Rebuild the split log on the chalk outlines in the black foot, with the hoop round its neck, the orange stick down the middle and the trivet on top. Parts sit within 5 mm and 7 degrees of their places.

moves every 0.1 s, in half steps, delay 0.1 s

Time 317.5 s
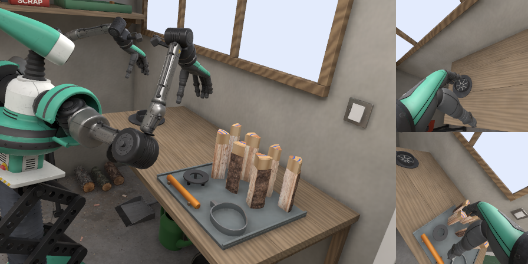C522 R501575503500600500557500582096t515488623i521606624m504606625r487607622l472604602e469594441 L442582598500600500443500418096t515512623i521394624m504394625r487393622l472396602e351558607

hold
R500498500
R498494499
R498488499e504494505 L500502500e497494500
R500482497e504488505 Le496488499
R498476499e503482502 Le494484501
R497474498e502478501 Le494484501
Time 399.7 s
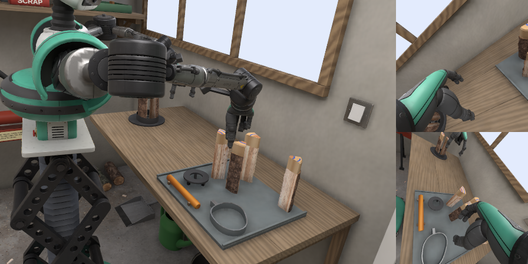C522 R534593467500600501526499596042t515518625i524575626m507575625r490540566l479539560e475531381 L497593567499600500419499441078t515497626i523405626m506404626r490460565l479461559e410538607

R503480475501586498500e456488475 L571512423500496500500t500502499i500503500m500504500l500500501
R502480477500588497500 L574510420500496497500m500503500
R502480474498588499500 L575512416500496497500t500500499i500502499m500504500e596500434
R499484477500582500500 L575512416500496497500t500498500i500502500m500504500e593502424
R500486483501564498500 L576512417500496500500t500497500i500503500m500503500e584504420
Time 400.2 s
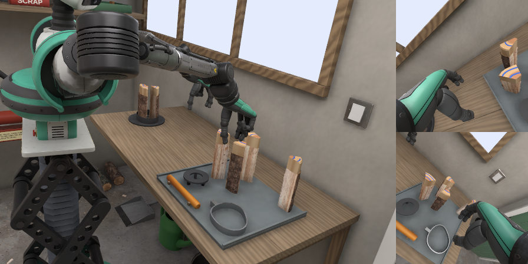C522 R534589462500600500584500554042t515518625i524575626m507575625r490540566l479539560e466517381 L515597546500600500421500438073t515498625i523409626m506410626r490460566l479461560e435537591

R501490488501546498500 L576512417500496500500i500501500m500501500
R502496491500526500500 L572512419501496498500t500488500i500506500m500506499r500500498l500500499
R502496497 L569508424500496497500t500498500i500502500m500504500r500500499l501500500
L554508440500496497500t500497500i500504500l500500501
L537506460t500497500m500503500l501500500
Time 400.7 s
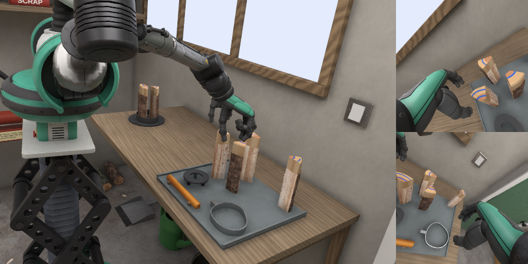C522 R534587460501600500594500535042t515518625i524575626m507575625r490540566l479539560e466514383 L533599526499600500424500435062t515492625i523414626m506415625r490460565l479461559e451541570

L519502481t500501500i501500500m501500500r500500501l500500501
Lt500498500i500501500m500501500l500500499
Lt500501500m500499500l499500500
Li500501500m500499500l501500500
Ll501500500
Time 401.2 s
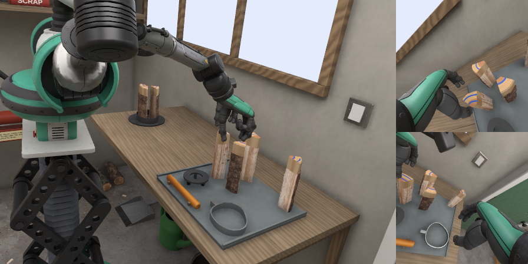C522 R534587460501600499594500535042t515518625i524575626m507575625r490540566l479539560e466514383 L535600524500600500424500435059t515490625i523416626m506416625r490460566l478461559e453542566

Re504492498 L500502500
L501510498
L500520497
L498540496
L500544497
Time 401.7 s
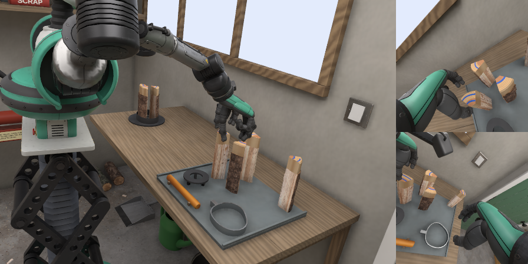C522 R534587460501600500594500535042t515518625i524575626m507575625r490540566l479539560e466513383 L535604523500600500424500435059t515490625i524416626m506416625r490460566l479461559e453543566

L501544498
L500538500500498500500
L500530500
L499518502
L499508502
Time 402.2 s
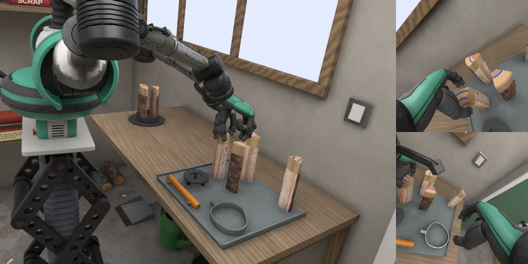C522 R534587460501600500594500535042t515518625i524575626m507575625r490540566l479539560e466513383 L535613523500600500425500434059t515490625i524416626m506416625r490460566l479461559e454548565

hold
hold
Lt500497500i500504500m500505500
Lt500492500i500509500m500510500
Lt500490500i500511500m500512500
Lt500490500i500512500m500512500
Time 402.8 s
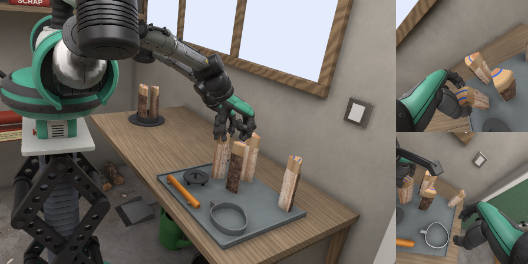C522 R534587460501600500594500535042t515518625i524575626m507575625r490540566l479539560e466513383 L535613523500600500425500434045t515484625i524424626m506425625r490460566l479461559e454548565

Lt500490500i500506500m500505500
Lt500501500i500506500m500500499
Lt500495499i500503499m500504499r500500499
L500500500t500488497i499506498m500508498r500500497l500500498
Lt501480495i499508497m500510497l500500497
Lt501480495i499508498r500500497
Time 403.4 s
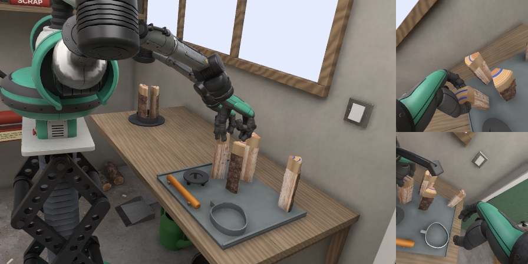C522 R534587460501600500594500535042t515518625i524575626m507575625r490540566l479539560e466513383 L535613523500600500425500434035t515481625i524431625m506429625r490460565l479461558e454548565

Lt501480495i499509498m499511497r500500497l501499497
Lr500500497
Lr500500497l501499498
Lr500500497l500500498
hold
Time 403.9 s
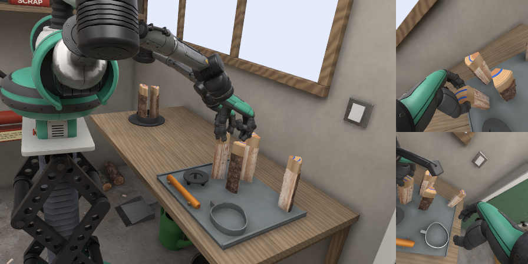C522 R534587460501600500594500535042t515518625i524575626m507575625r490540566l479539560e466513383 L535613523500600500425500434034t515480624i524431625m506429625r490460560l479460554e454548565

Lr500499497l500500498
L500492500
L500482500
L500464500r499499499l500499499e499474502
L499448502e496466505
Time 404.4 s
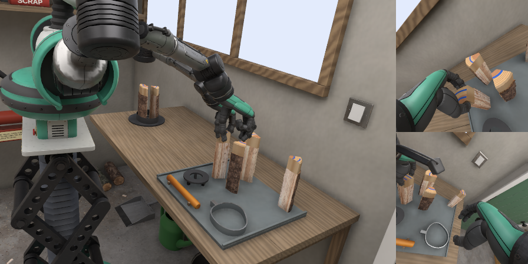C522 R534587460500600500594500535042t515518625i524575626m507575625r490540566l479539560e466513383 L535610523500600500425500434034t515480624i524431625m506429626r490459557l479460552e454546565

L492442514500502500500e493468517
L486450529r500499499l500499499
L476468557500502500500
L469482579500504500500
L463494594500506500500
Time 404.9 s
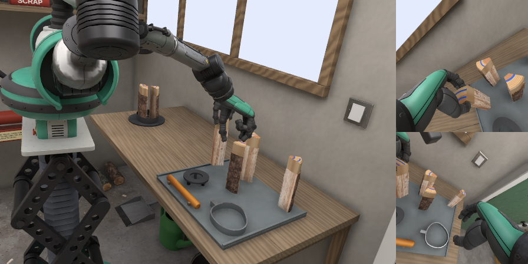C522 R534587460500600500594500535042t515518625i524575626m507575625r490540566l479539560e466513383 L531600533500600500423500436034t515480624i524431625m506429626r490458556l478458551e448541575

L459498599e445492578
L458498601500504503500e438494574
L459498599500506503500e433494570
L460496598500506500500e431496563
L458500598500506500500e426500560
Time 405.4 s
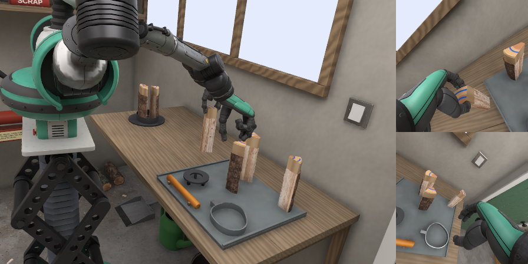C522 R534587460501600500594500535042t515518625i524575626m507575625r490540566l479539560e466513383 L521600558500600500420500440034t515480624i524431625m506429626r490458556l478458551e432540594

L459498599e425502554
L459498599500504500500e424502546
L459498599500504500500e424502539
L459498599500506500500
L459498599502506501500
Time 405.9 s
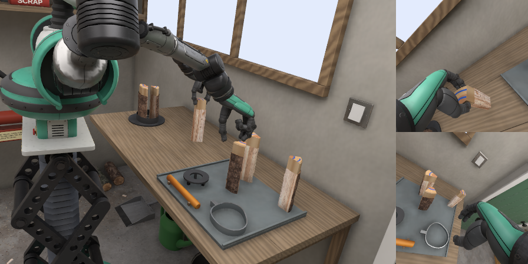C522 R534587460500600500594500535042t515518625i524575626m507575625r490540566l479539560e466513383 L511600584500600500418500443034t515480624i524431625m506429626r490458556l478458551e413541606

L458498598502506501500
L458498598500504500500
L459498599500504500500e435504517
L459496599500504500500e439502512
L460496598500506500500e447504508
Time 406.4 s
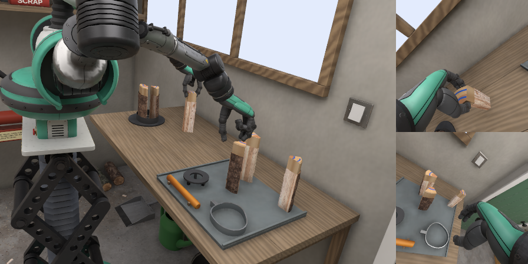C522 R534587460501600500594500535042t515518625i524575626m507575625r490540566l479539560e466513383 L501600609500600500415500447034t515480624i524431625m506429626r490458556l478458551e396543611

L459498599500506500500e448506506
L459498599e458506504
L459498599500504500500e462506502
L460498598500506500500e472506501
L459496599e476504499
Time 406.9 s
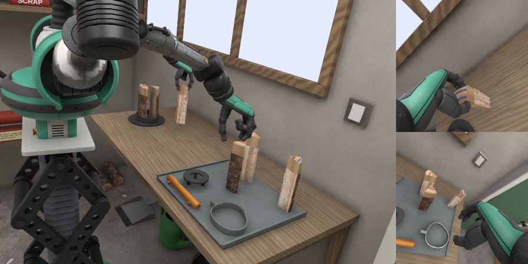C522 R534587460501600500594500535042t515518625i524575626m507575625r490540566l479539560e466513383 L491600634499600500413499451034t515480624i524431625m506429626r490458556l478458551e385544612

L458498598501504498500e482504501
L458498598501506498500t500481496m500511496r500499500
L460500598500506500500
L460498598502506501500
L460496598
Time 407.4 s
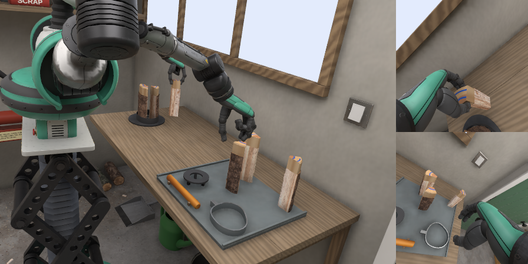C522 R534587460501600500594500535042t515518625i524575626m507575625r490540566l479539560e466513383 L481600659500600500411499455034t515480624i524431625m506429625r490457556l478458551e384546612

L456498590502504501500
L453496580501504498500
L457498558501504498500
L465498537
L481498516502502501500
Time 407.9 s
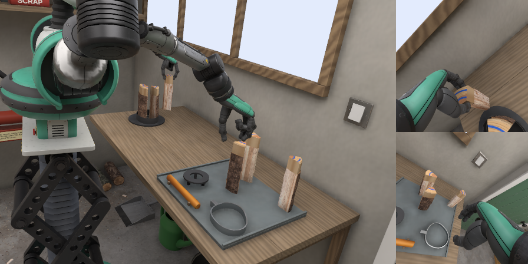C522 R534587460501600499594500535042t515518625i524575626m507575625r490540566l479539560e466513383 L471601677500600500409500458034t515480624i524432625m506430625r490457556l478458551e387548612

L491496506
hold
L501496498500500500500
hold
L495500496
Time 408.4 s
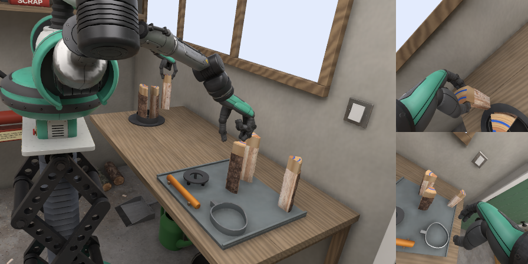C522 R534587460501600499594500535042t515518625i524575626m507575625r490540566l479539560e466513383 L470600678500600500409500458034t515480624i524432625m506430625r490457556l478458551e387548612

L488502493
L475504487503500500500
L461506482504500498500
L455506477
L458504476501500498500
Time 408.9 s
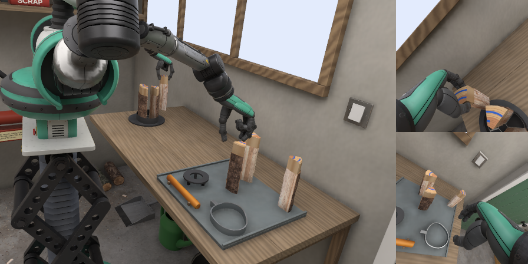C522 R534587460501600499594500535042t515518625i524575626m507575625r490540566l479539560e466513383 L463602675500600502409501458034t515480624i524432625m506430625r490457556l478458551e376548611

L465502479
L476502485
L486500492
L495498496
hold
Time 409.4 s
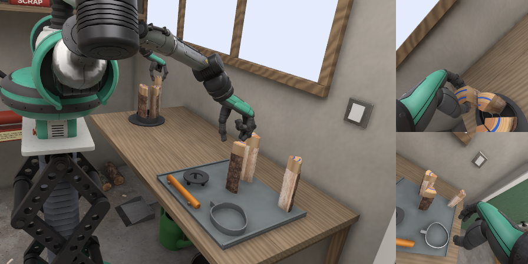C522 R534587460501600499594500535042t515518625i524575626m507575625r490540566l479539560e466513383 L458603672501600502409502458034t515480624i524432625m506430625r490457556l478458551e369548610

hold
hold
hold
L500496497
hold
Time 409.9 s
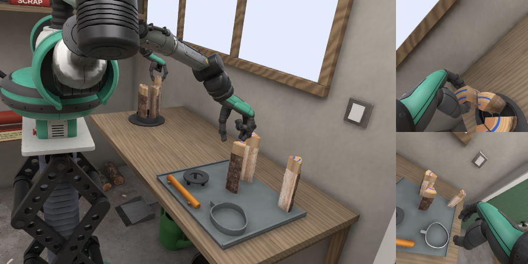C522 R534587460501600499594500535042t515518625i524575626m507575625r490540566l479539560e466513383 L458603671501600502409502458034t515480624i524432625m506430625r490457556l478458551e369548610

hold
hold
L498498499
L495500496
L492500494
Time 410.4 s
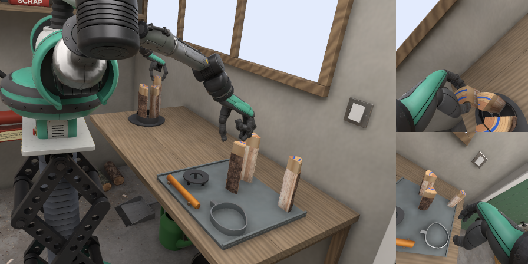C522 R534587460501600499594500535042t515518625i524575626m507575625r490540566l479539560e466513383 L457603671501600502409502458034t515480624i524432625m506430625r490457556l478458551e368548610

L490500493
L488500493501502498500
L488502493
L494504495
L497508498
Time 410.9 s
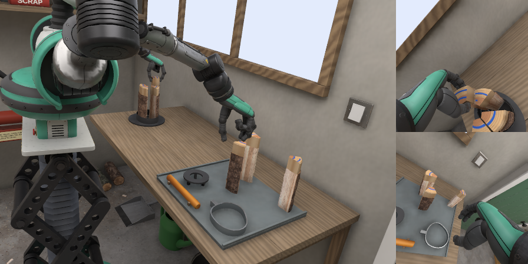C522 R534587460501600499594500535042t515518625i524575626m507575625r490540566l479539560e466513383 L455604670501600503409502459034t515480624i524432625m506430625r490457556l478458551e365548609

L498510499
L498510499
L500510500
L500510500
L498510499
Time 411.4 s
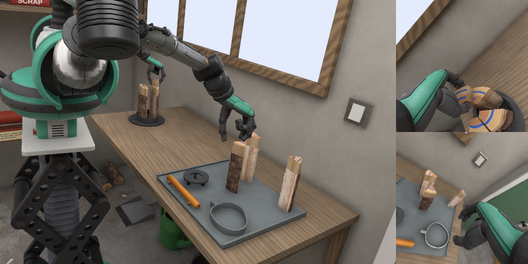C522 R534587460501600499594500535042t515518625i524575626m507575625r490540566l479539560e466513383 L455607670501600503409502459034t515480624i524432625m506430625r490457556l478458551e365549609

L498510499
L498510499
L500510500
L500510500
L500510500
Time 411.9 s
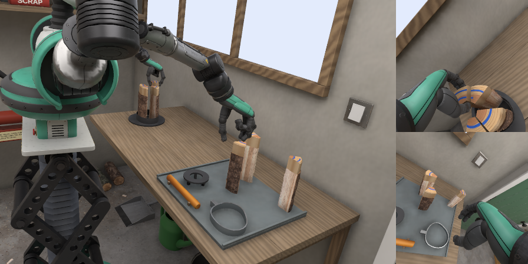C522 R534587460501600499594500535042t515518625i524575626m507575625r490540566l479539560e466513383 L455610670501600503409502459034t515480624i524432625m506430625r490457556l478458551e366549609

L500510500
L501510498
L500510497
L500510497
L500508500
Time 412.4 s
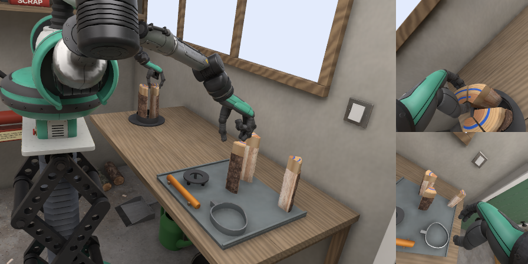C522 R534587460501600499594500535042t515518625i524575626m507575625r490540566l479539560e466513383 L455613670501600503409502459034t515480624i524432625m506430625r490457556l478458551e366550609

L500508500t502480495m500512495
L500508500
L498512499
L500498500
hold
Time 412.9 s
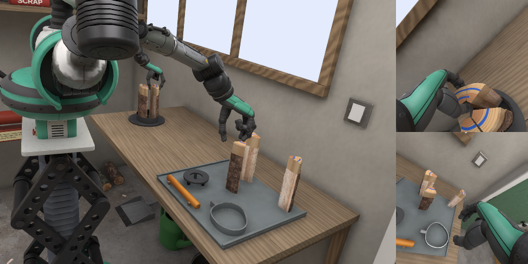C522 R534587460501600500594500535042t515518625i524575626m507575625r490540566l479539560e466513383 L455614669502600503409503459034t516480624i524432625m506430625r490457556l478458551e366550609

hold
L500498500
hold
hold
Lt500490498i499504499m500506498
